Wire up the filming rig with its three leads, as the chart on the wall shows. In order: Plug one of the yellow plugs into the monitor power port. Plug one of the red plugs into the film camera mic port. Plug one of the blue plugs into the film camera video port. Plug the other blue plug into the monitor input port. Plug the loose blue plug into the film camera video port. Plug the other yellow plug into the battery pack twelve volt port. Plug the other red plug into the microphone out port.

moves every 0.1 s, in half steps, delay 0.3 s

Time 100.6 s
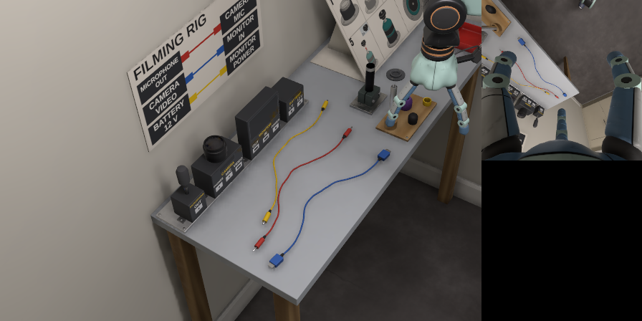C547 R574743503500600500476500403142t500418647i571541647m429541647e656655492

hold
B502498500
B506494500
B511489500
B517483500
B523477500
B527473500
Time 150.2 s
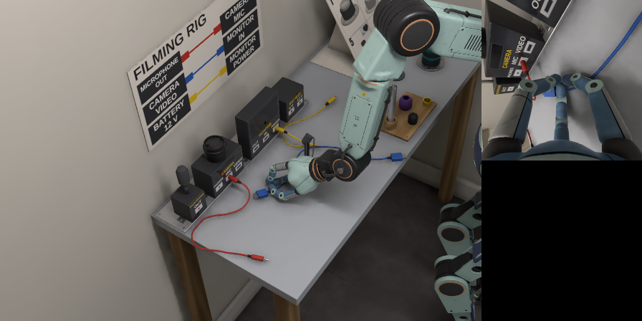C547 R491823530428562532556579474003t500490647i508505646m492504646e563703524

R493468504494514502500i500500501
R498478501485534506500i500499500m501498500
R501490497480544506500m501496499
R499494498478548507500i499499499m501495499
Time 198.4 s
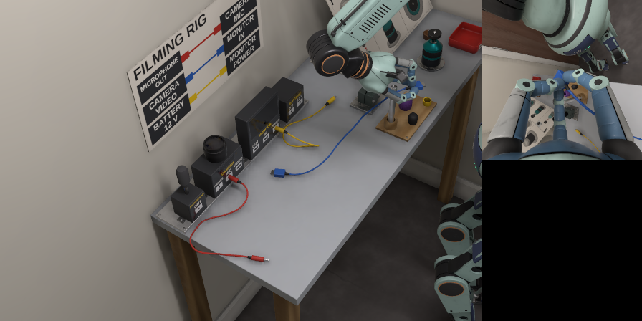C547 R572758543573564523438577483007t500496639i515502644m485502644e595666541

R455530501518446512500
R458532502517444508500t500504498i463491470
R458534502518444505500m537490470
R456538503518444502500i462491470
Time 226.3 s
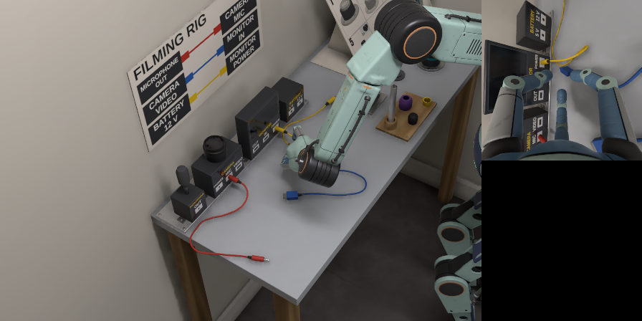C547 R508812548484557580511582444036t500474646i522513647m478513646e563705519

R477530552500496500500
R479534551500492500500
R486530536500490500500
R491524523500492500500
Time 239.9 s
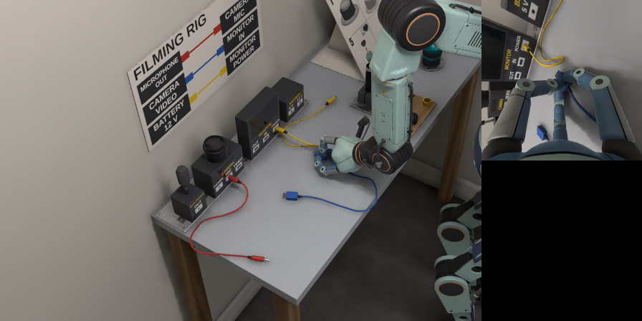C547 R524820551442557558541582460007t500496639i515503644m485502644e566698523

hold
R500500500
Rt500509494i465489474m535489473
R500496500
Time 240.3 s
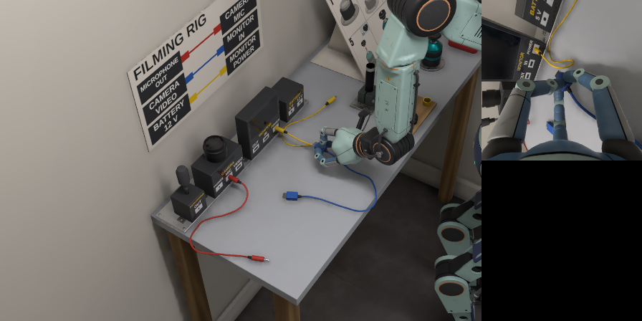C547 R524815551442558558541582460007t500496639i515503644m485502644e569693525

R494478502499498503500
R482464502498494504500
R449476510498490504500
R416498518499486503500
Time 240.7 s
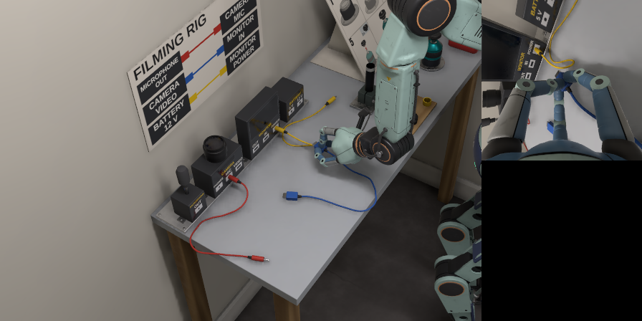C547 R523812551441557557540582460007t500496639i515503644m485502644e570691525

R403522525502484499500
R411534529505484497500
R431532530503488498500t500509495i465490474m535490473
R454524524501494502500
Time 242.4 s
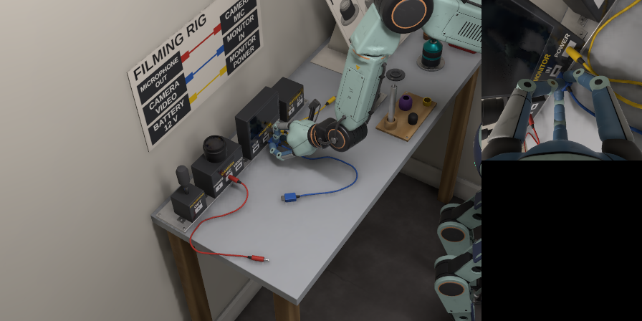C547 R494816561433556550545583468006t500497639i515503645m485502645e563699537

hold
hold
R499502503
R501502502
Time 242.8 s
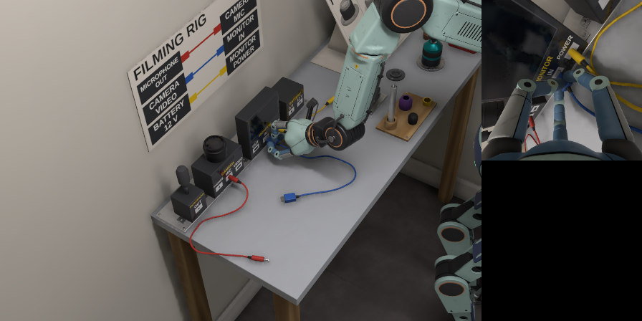C547 R493816561433556550546583468006t500497639i515503645m485503645e563699538

hold
R498500504
R496500505
hold
R496502505
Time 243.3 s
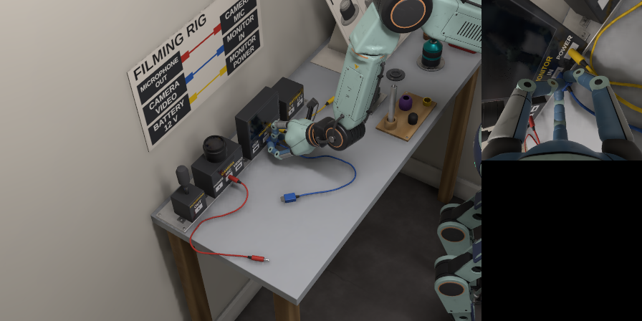C547 R493816562433556549546583468006t500497639i516503645m485503645e563699538

hold
R495502503
hold
hold
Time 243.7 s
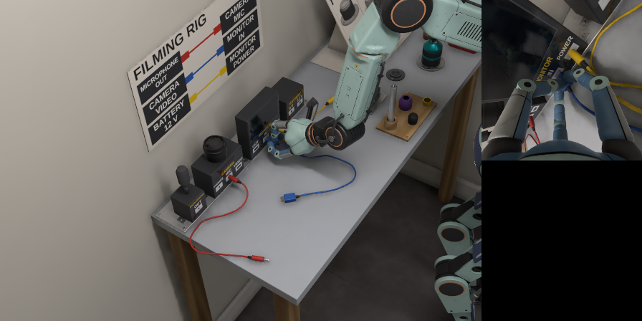C547 R493816562433556549546583468006t500497639i515503645m485503645e563699538

R493502504
R492502506
R492502506
R492502506
R492502506
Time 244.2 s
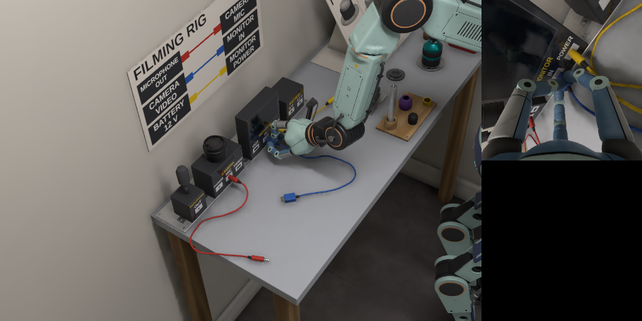C547 R493816562433556550546583468006t500498639i515503645m485503645e563700538

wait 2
R490504507
R488504508
hold
Rt500511493i465485472
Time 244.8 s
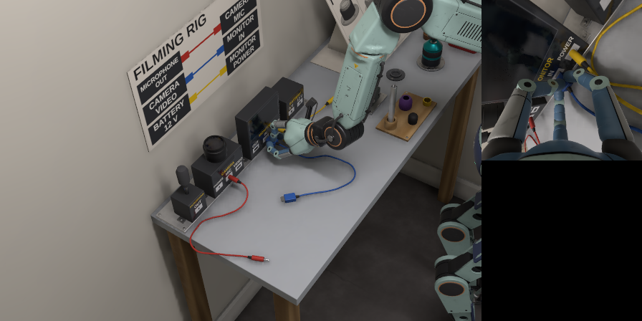C547 R493816562434556550546583468006t500498639i515503645m485503645e563700538

hold
hold
R488502508
R487502509
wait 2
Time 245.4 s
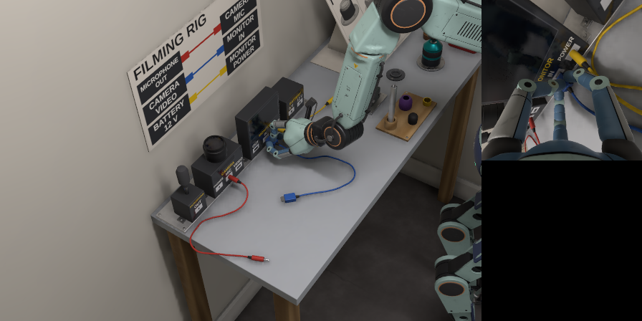C547 R492816562433556550546583468006t500498638i515503645m485503645e562700538

R487504509
hold
R487504509t500511493i465486473
hold
hold
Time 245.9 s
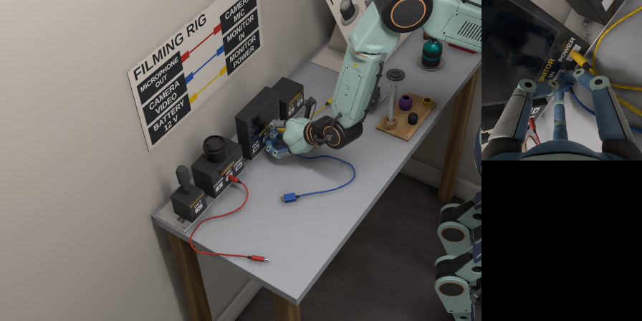C547 R492816562434556549546583468005t500500638i515503644m485503645e563700539

R488504508t500508495i467487476m533486476
R490502507t500505497i475490485m525490485
R492502506t500502499i491496496m509496496
R493500504t500499500i501500500m500501500
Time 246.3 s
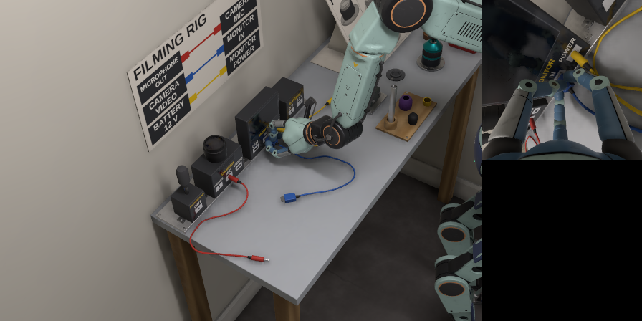C547 R492816563434556549546583468005t500500638i515503645m485503645e563700539

R495500503t500497500i502502500m498502500
R498500501t500499500i499500500m501500500
R502500499t500497501i500501500m499501500
R505502497501500502500t500492502i504504500m496504500
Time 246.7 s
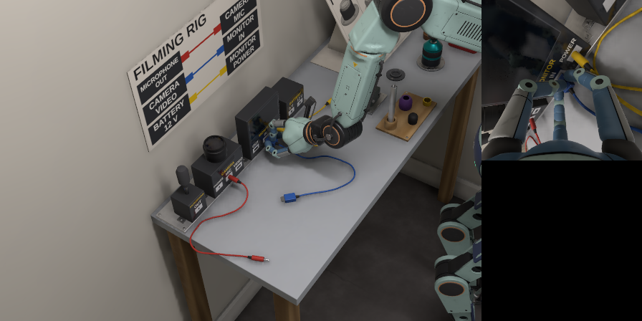C547 R492816563434556550546583468008t500499637i518503645m483504645e563699539

R508506494504500507500t500485505i506508500m494507500
R510510493507500510500t500485506i504508501m496508501
R510512493508500512500t500487506i502508502m499505501
R510512493507500514500t500492504i501507502
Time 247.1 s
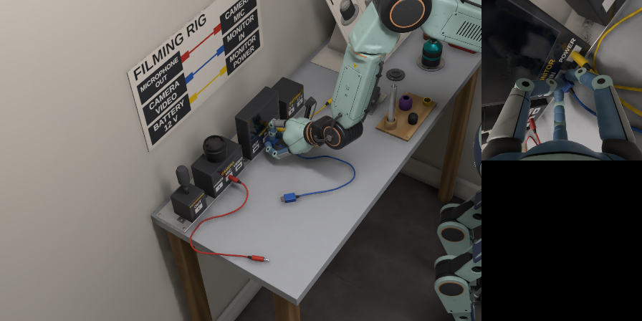C547 R493817562432553551543585470021t500488641i521507645m479508645e562701538

R507510496t500495503i501507502
Rt500497501
hold
Rt500501500i501500500
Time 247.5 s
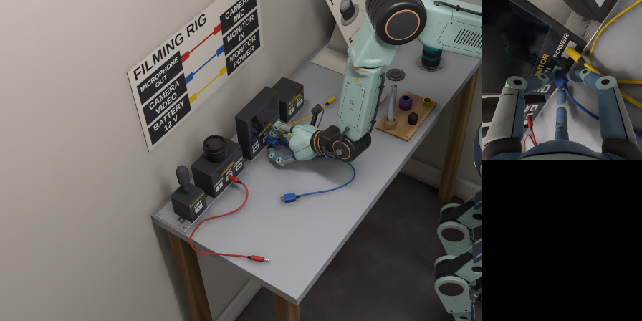C547 R494818561428546553537589473031t500478646i521513647m479512646e560706535

Rt500507498i492494497m507496498
Rt500502500i498496499m502499500
Rt500508497i488491495m511494496
Rt500500501i499498501m501500501
Rt500506497i492495496m508496496
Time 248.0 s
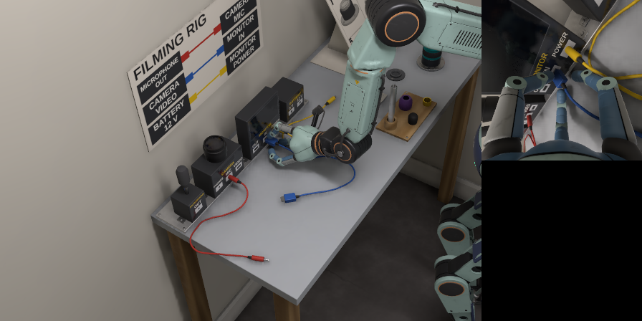C547 R494818561428546553537589473026t500480646i518512646m482510646e560706535

Rt500515493i481489489m519489489
Rt500521489i475485482m525486483
Rt500522488i474485481m525485482
Rt500526485i477483480m527484478
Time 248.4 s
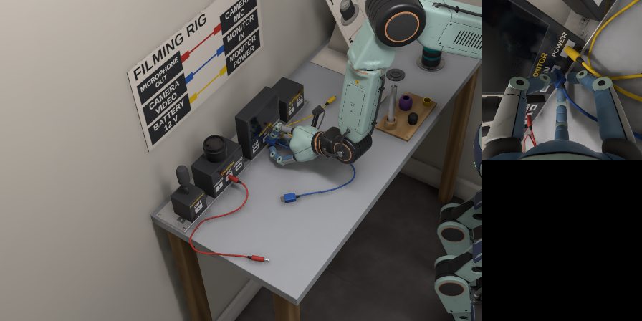C547 R494818561428545553536589473018t500483645i515509645m485508645e560706535

R498504501t500527484m527483478
Ri482483483
Rm525483478
R498506501
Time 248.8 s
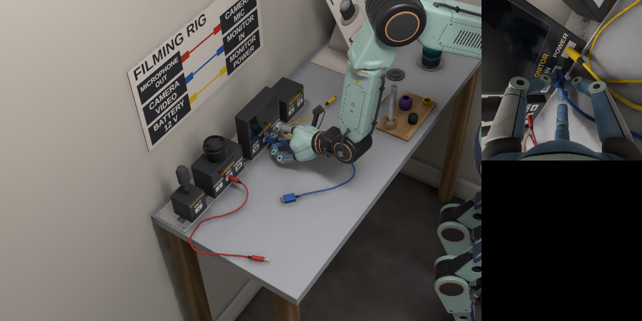C547 R494818561428545553536589473008t500483645i502507640m492507643e560706535

hold
R497506502
hold
R497506502499500498500
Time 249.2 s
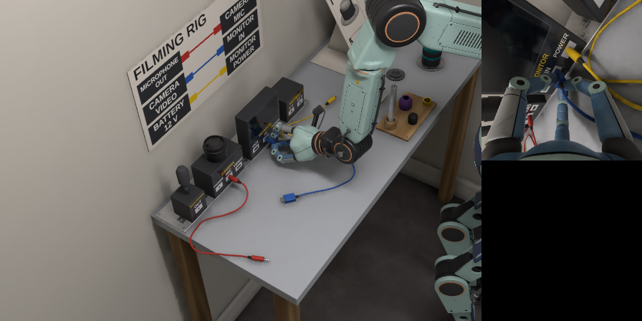C547 R494818561428545553536590473007t500483645i502507640m492507643e559706535

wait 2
R497508502501500502500
R497510502503500505500
R495510503503500505500
R493510504503500505500
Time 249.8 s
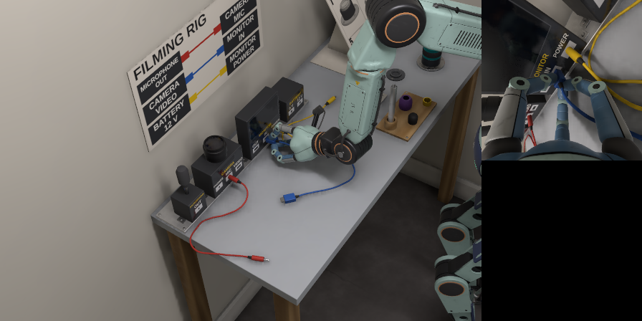C547 R494818561427543553535590474007t500483645i502507640m492507643e559707535

R490510507
R488508508
R488508508499500498500
hold
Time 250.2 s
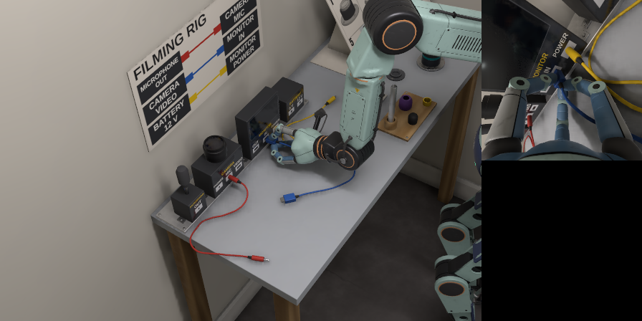C547 R494819561425538555531592477007t500484645i502508640m492507643e558710534

R490508507
hold
hold
R488508508
R487510509
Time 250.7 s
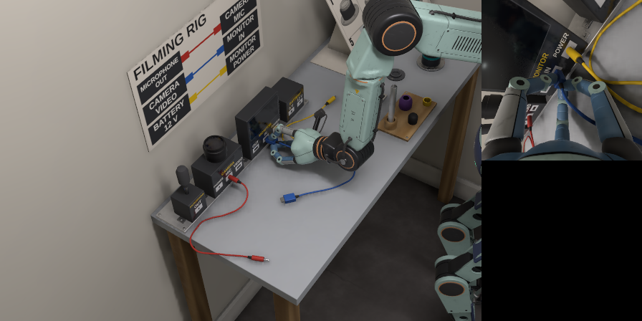C547 R494819561425538555530593478007t500484645i502508640m492507643e558710534

R485510513
R485510513
hold
R490510510
hold
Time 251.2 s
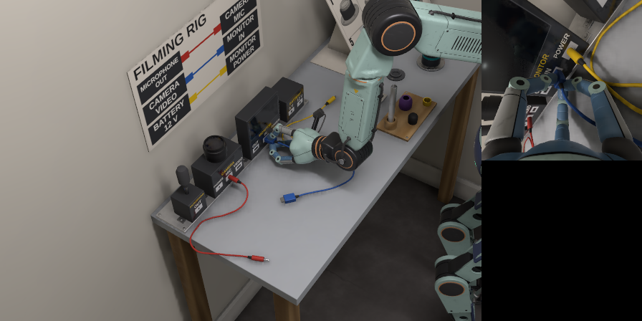C547 R493819562425538555530593478007t500484644i502508640m492507643e557711535

hold
R497506502
R503502498
R503502498
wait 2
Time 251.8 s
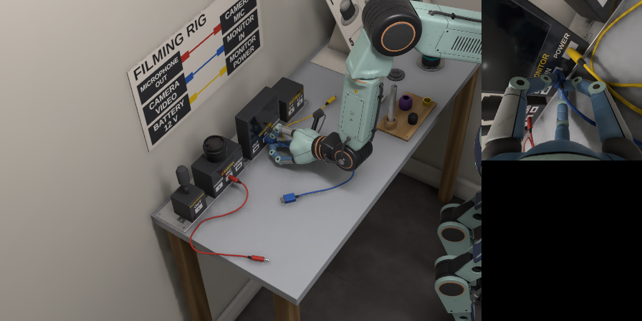C547 R493819562425538555530593478007t500484644i502508640m492507643e558710534

R498504501
R497506502t500526485i484484484m523485480
Rt500522489i487486489m520487485
Rt500520490i488489491m518488487
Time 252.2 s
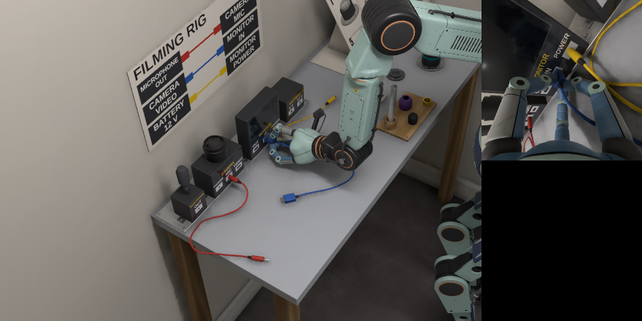C547 R493819562426538555531592477007t500484645i502507640m492507643e558710534

R498504501t500514494i494493496m511492492
R498504501t500502498i507501502m498499499
Rt500494501i516506506m489504503
Rt500493501i518507506m487505503
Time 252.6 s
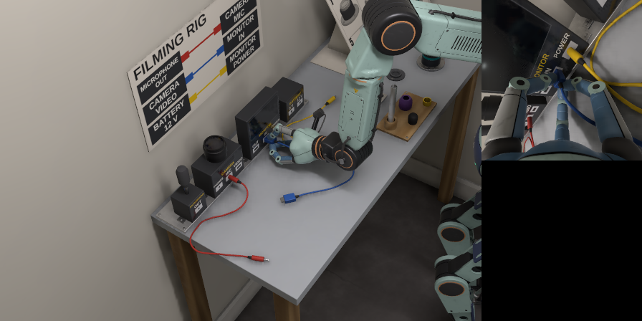C547 R493819561426538555530592477008t500483645i502508640m492507643e558710534

Rt500493502i518506505m486505503
R500502500i514502503m494503502
Rt500499501i511501502
R502498499499500498500
